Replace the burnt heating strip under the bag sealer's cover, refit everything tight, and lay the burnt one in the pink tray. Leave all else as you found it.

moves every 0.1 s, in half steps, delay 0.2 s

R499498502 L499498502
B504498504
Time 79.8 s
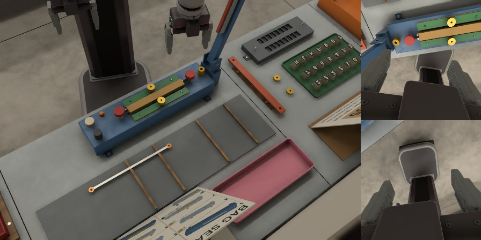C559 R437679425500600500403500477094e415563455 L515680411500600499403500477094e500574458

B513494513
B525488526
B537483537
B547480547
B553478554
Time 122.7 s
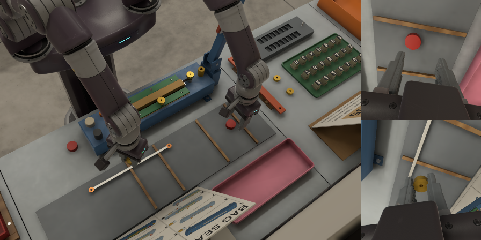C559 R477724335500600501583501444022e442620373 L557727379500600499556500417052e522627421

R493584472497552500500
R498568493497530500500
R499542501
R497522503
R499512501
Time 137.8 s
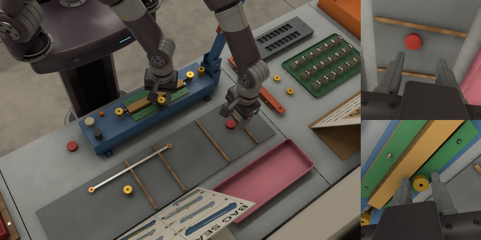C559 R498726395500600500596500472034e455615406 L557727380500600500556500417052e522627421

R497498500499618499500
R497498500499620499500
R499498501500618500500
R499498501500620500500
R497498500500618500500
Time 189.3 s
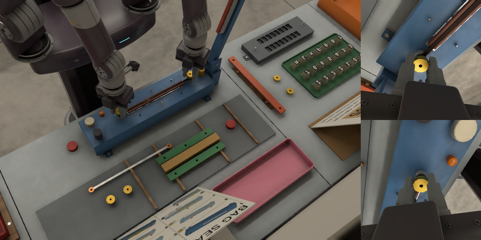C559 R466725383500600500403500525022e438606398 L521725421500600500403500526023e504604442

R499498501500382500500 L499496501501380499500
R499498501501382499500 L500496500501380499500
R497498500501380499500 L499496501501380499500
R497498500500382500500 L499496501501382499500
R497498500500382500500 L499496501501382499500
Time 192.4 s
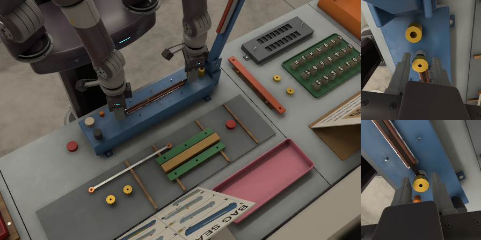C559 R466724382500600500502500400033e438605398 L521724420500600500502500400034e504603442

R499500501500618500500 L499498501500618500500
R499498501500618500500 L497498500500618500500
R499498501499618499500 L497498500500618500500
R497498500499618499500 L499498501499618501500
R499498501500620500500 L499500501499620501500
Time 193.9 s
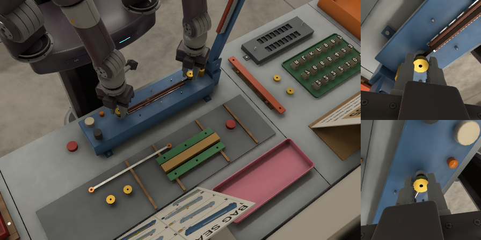C559 R466724383500600500401500514022e438605398 L521725420500600500401499515024e504604442

R499500501501382499500 L499498501501382499500
R499500501501382499500 L499498501500382497500
R499500501500382500500 L499498501501382499500
R497500500500382500500 L499498501501382499500
R497498500500380500500 L499498501501380499500
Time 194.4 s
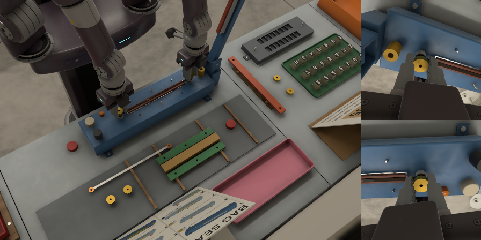C559 R466724383500600500443500418022e438605398 L521725421500600500443500418024e504604442

R497498500500382500500 L497498500500382500500
R497500500501382501500 L497498500501382499500
R497500500500382500500 L497498500501382499500
R497500500500380500500 L497498500501382499500
R497498500501382501500 L497498500501382499500
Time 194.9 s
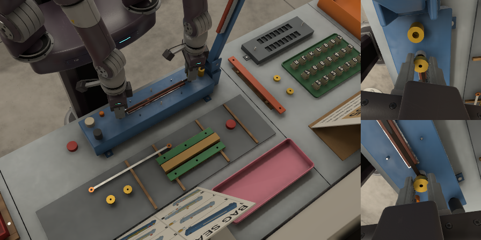C559 R466724383500600500549500413022e438605398 L521724421499600499549500413023e504603442

R497498500501382501500 L497496500501382499500
R497496500500382500500 L497494500501382499500
R497494500500380500500 L499494499501380499500
R497494500500388500500 L499492499501388499500
R497494500500430500500 L499492499501430499500
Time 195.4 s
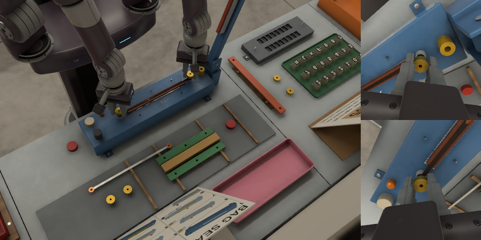C559 R466724383500600500600500505022e438605399 L521724421500600499600500504023e503603442

R497494500500476500500 L500492500500474500500
R497494500500496500500 L500492500500496500500
hold
R499498501 L499498501500500500500
hold
hold
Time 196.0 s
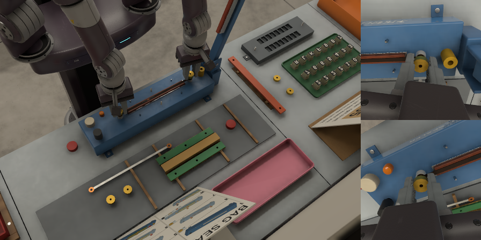C559 R466724383500600500593500536022e438605399 L521724421500600500594500535023e503603442

hold
R497496500500550500511 L499496499500550500511
R499494499500600500500 L499494499500600500500
R499494499500618500500 L499494499499620501500
R499498501500618500500 L499496501499620501500
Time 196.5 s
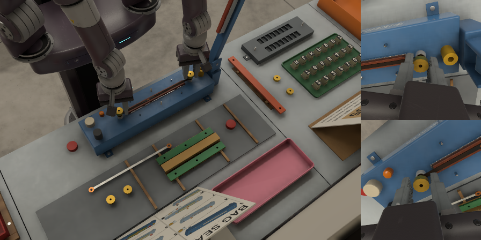C559 R466724382500600500600500500033e437605399 L521724420500600500600500500034e503603442

R497500503500618500500 L499498501499618501500
R499500501500618500500 L499500501500618500500
R499500501500620500500 L499500501500618500500
R497500500500620500500 L497500500499620501500
R497500500500618500500 L499498501499618501500
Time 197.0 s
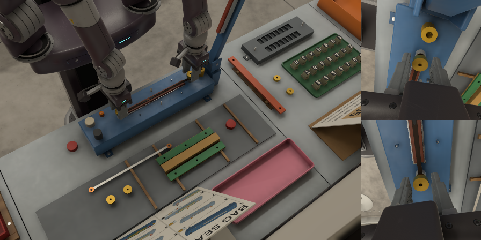C559 R466724382500600500544500410033e437605398 L521724420500600500544500410034e503603442

R499500501500618500500 L499498501499618501500
R499498501500618500500 L499500501500618500500
R499498501500618500500 L499500501500620500500
R499500501500618500500 L499498501500620500500
R499500501500618500500 L499498501499618501500
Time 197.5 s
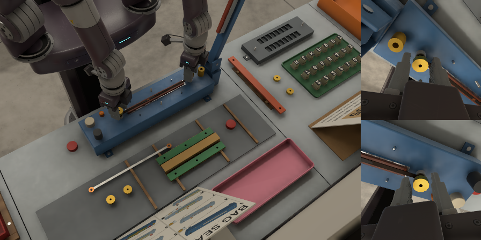C559 R466724382500600500439500420033e437605398 L521724420500600500439500421034e503603442

R499500501500618500500 L497500500499618501500
R499498501500612500466 L499500501500610500466
R499498501500570500500 L499498501500568500500
L499498501500526500500
R499498501
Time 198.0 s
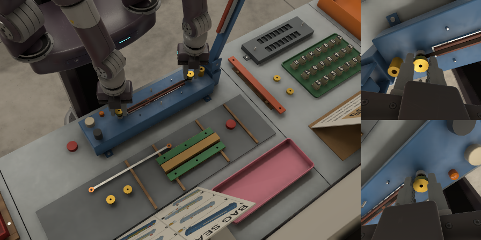C559 R466724382500600500400500504022e438605398 L521724421500600500400500504023e504603442

R499498501500492500500 L499498501500492500500
R499498501500450500500 L499498501500450500500
R499498501500406500500 L499498501500406500500
R499498501500386500500 L499498501501384499500
R499498501500382500500 L499498501501382499500
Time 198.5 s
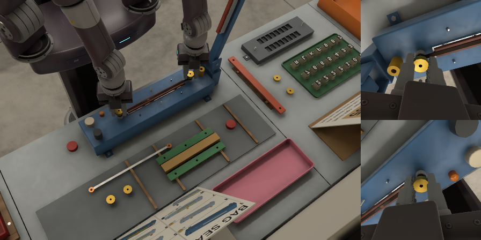C559 R466724382500600500405500470022e438605398 L521724421499600500404500471023e504603442

R499498501500380500500 L499498501501380499500
R499498501500380500500 L499498501501380499500
R499498501500382500500 L499498501501382499500
R499498501500382500500 L499498501501382499500
R499498501500380500500 L497498500501382499500
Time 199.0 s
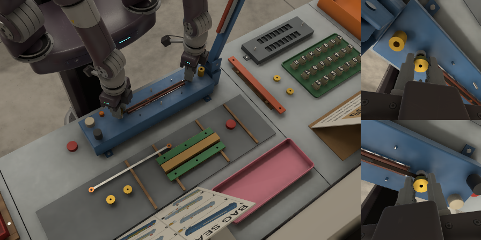C559 R466724383500600500484500401022e438605398 L521724421499600499484499401023e504603442

R499498501501380501500 L497498500503380500500
R499498501501382501500 L497498500503382500500
R497498500501380499500 L497498500503380500500
R497496500501382499500 L497496500503382500500
R499496501500382500500 L497494500501382499500
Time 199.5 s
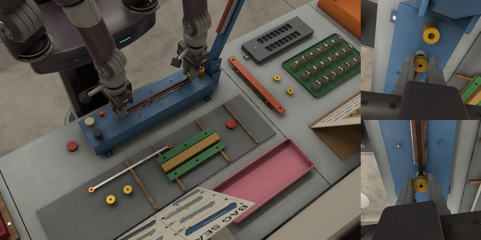C559 R466724383500600500582500442022e438605398 L521724421500600499581500442023e504603442

R499496501500380500500 L499494501501382499500
R499496501501388499500 L499496501500388500500
R499496501501432499500 L499496501500430500500
R499496501500476500500
L497498500500496500500
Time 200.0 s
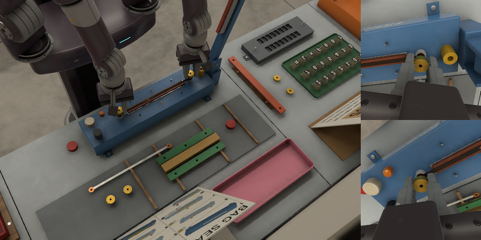C559 R466724383500600500594500534022e438605399 L521724421500600500594500534023e503603443

hold
L499498501
R497496500 L499496501
R497484500 L499482501
R500470497499504499500 L500468497500506500500
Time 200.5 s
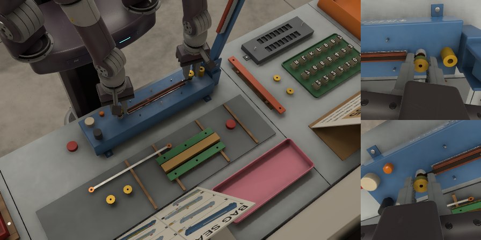C559 R466723383500600500594500535022e437605399 L521723420500600500594500535023e503603443

R511462480499524499500 L517460475500526500500
R525464455500548500500 L538464448500546500500
R541484429501558501500 L558484420500556500500
R553506410500560500500 L571506400500560500500
R557518403497560500500 L577518394499560499500
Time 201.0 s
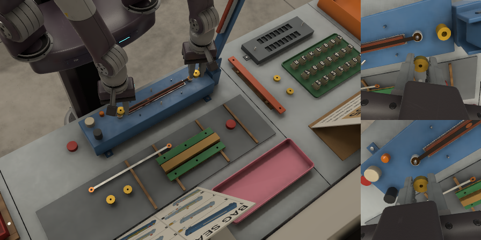C559 R471716374500600500600500507022e436603396 L528716410500600500600500507023e504602441

R556520404497558500500 L575518395497560500500
R554518406499558499500 L574516397497560500500
R553522407499560499500 L574518397496560499500
R548540416497560500500 L571528400497558497500
R540562431496560499500 L566544406497558497500
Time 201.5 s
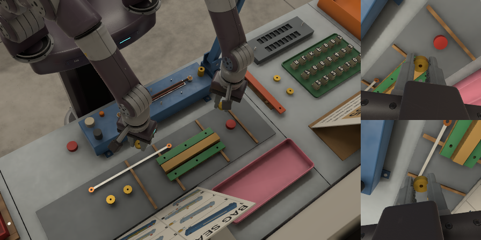C559 R486721348499600501588501453022e447617380 L549720381499600501588501452023e517619423

R524578459497558497500 L544572437497558500500
R509578484499552499500 L523590469497554500500
R501558499499532499500 L507574490496532499500
R497538503 L499548499
R497520503 L497524503499502499500
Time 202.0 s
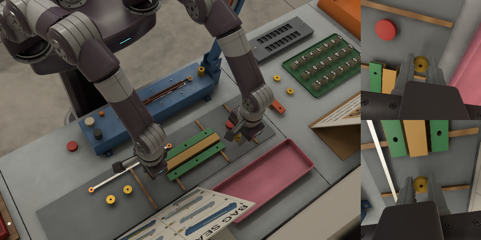C559 R492739337499600501557501418022e454635372 L559739366499600500557501418023e524643413

R497510503 L499512501
R499504501
hold
hold
R500500500500500500500 L500498500
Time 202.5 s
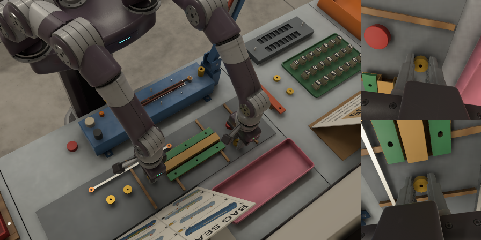C559 R492742337500600500557500417022e454637371 L559742366500600500556500417023e525645412

hold
hold
hold
R499498501
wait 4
R499498501500500500513 L499498501500500500514
hold
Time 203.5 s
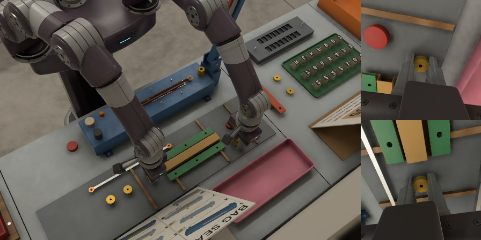C559 R492742337500600500556500417022e454637371 L559742366499600500556500417023e525645412

hold
hold
R499490501 L497488500
R497474503 L496472502
R493464502 L488450508
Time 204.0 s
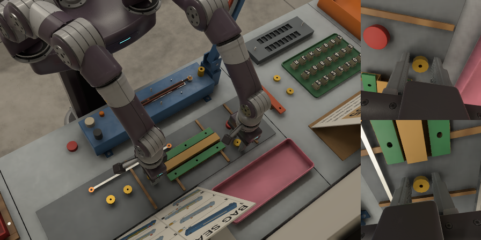C559 R492741337500600500556500417035e454637371 L559741366499600500556500417037e525645412

R486462501 L475428515
R474466498500500500486 L453420524500500500475
R460470496 L432424535
R450476492 L414438543
R446484494500502500500 L403458549
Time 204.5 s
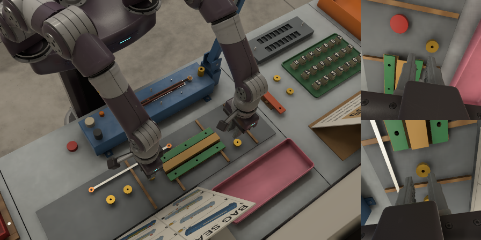C559 R487732337500600500556500417021e449628373 L550724371500600499556499417012e518626418

R445490492 L396474553
R445494492 L396482556
R445496492 L395484555
R442496492 L393484556
R445500492 L393488556
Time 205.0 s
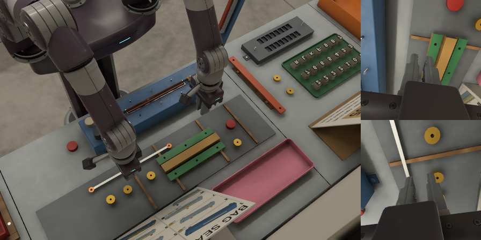C559 R472730334500600500556500417021e441622371 L524717385500600499556499417012e502608428

R449504493 L393496556501500501500
R456506495 L400510555
R466508496 L411526549
R473508497500502500500 L435536535501500501500
R480508498 L467538518
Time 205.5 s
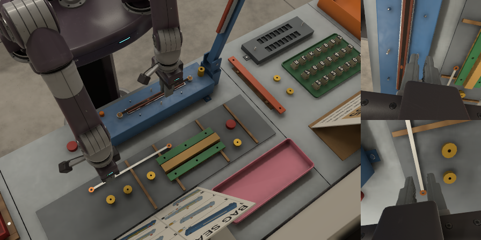C559 R459732332500600500556500417021e435620369 L497718399500600499556499417012e488602435

R487504499 L490530507
L499514504
hold
hold
L499498501
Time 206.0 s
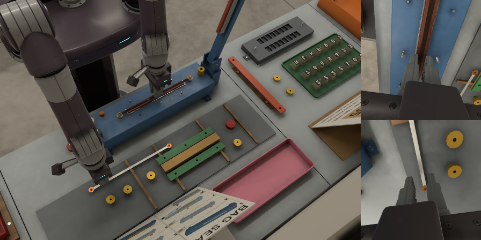C559 R456733332500600500555500417021e433621368 L493724402500600500556500417012e487605432

hold
hold
R500500503
hold
R500498503
hold
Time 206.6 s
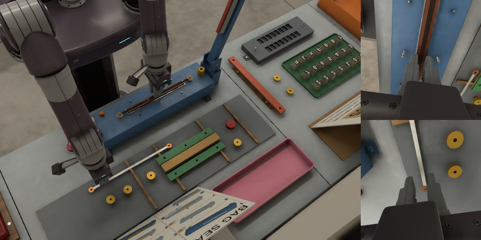C559 R457733332500600500555500417021e433621368 L493724402500600500556500417012e487605432

hold
R501518499499500501494
R503538497 L499500501
R503544497500500500500 L500506500
R500536500 L501512501500498500500
R499522501 L501514501
R499510501 L500510500
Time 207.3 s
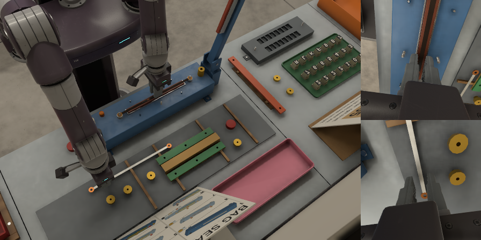C559 R457741331500600500555500417021e436627365 L493725401500600500556500417012e487606431

L499506501
R499498501500500500492 L499504501500500500496
L500502503
R501498501500500500497
L500500503500500500497
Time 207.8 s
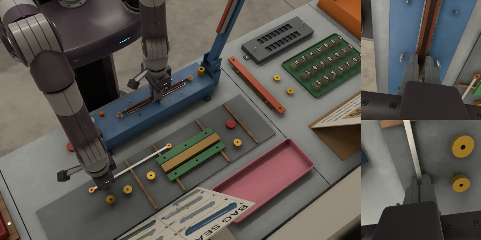C559 R457743331500600500555500417006e436628364 L493728401500600500557500418006e488607429

hold
R499498501500500500509
L500500503500500500509
hold
hold
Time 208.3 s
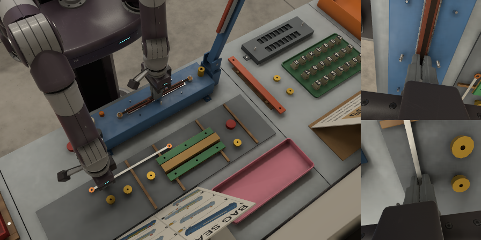C559 R457743331500600500555500417006e436628364 L493728401500600500557500417006e488607429

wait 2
L499494501
L499486501
L499474501
L503464497
L520458478
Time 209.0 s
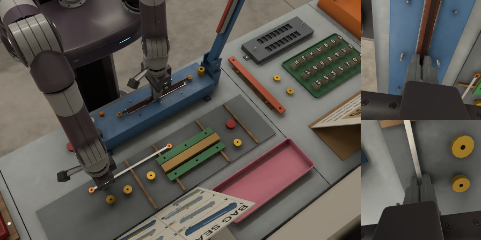C559 R457743331500600500555500417006e436628364 L493726401500600500557500418006e487605431

L542460457
L571478435
L591500429
L607520455
L616534493
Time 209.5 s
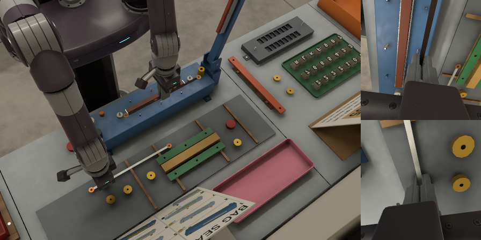C559 R457743331500600500555500417006e436628364 L504718390499600500557501418006e494606428

L618544522
R500496503 L613552537
R500486503 L593568535
R497472503 L566578526
R495444509 L535566516
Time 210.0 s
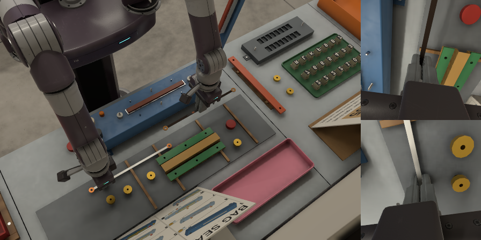C559 R457743331500600500555500417006e436627365 L535729391499600500557501418006e513618425

R489420520 L510544507499502499500
R489410550 L499524504
R492416577 L497510503
R500436600501498501500
R509458614
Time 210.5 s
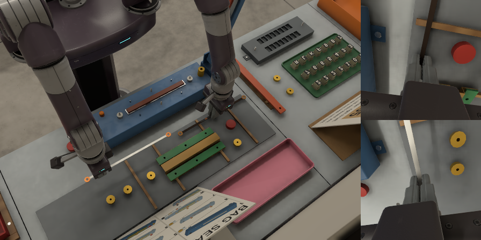C559 R456725339500600499555499416006e431611377 L542742393499600500556500417007e519626423

R519474621
R531482619503498500500
R547490614
R556498607
R559508598503498500500
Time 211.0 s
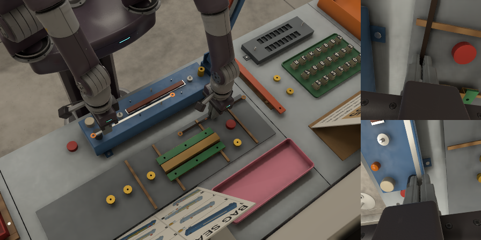C559 R461716368499600499556499417006e432602396 L541742393500600500556500417006e519626422

R554518583
R534526551
R512528522
R500518506
hold
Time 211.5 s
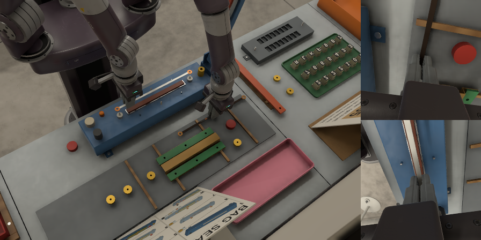C559 R474720388499600499557500418006e440605403 L542742393499600500556500417006e519626422

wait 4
R497500500
hold
hold
hold
L499498501
hold
hold
hold
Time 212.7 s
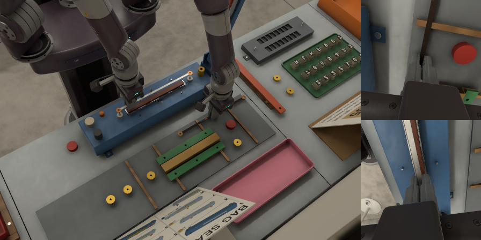C559 R474722388499600500557500418006e441605402 L542742393499600500556500417006e519626423

L497498500500500500514
R499504501
R499510501500500497500
R499510501
R497508500
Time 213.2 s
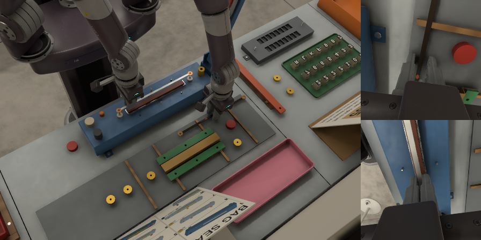C559 R474723388500600500557500418006e441606402 L541742393499600500556500417020e519626422

R497508500 L499498501
R499508501
R499506501
R499504501
hold
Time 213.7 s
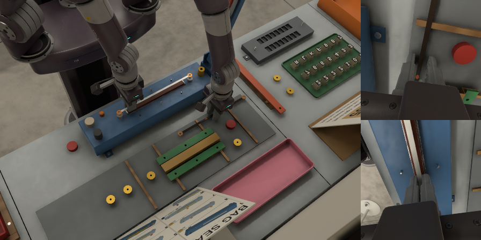C559 R474726388500600500557500418006e443608402 L542742393499600500556500417020e519626422

R499500501
R497502500
R497502500500502500500
hold
R499502501
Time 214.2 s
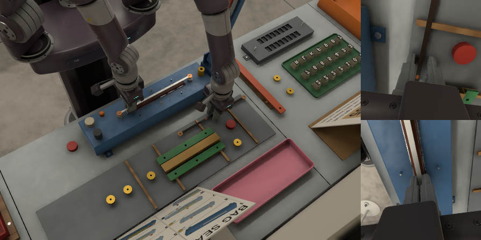C559 R474727388500600500556500417006e443608401 L542742393499600500556500417020e519626422

R499506501
R499506501
R499504501
R497502500
hold
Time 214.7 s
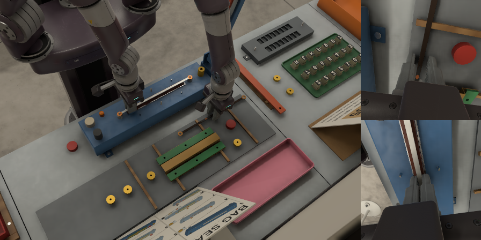C559 R474728388500600500556500417006e444609401 L542742393499600500556500417020e519626422

hold
R499498501
hold
hold
hold
R497498500500500500510 L500486497500500500520
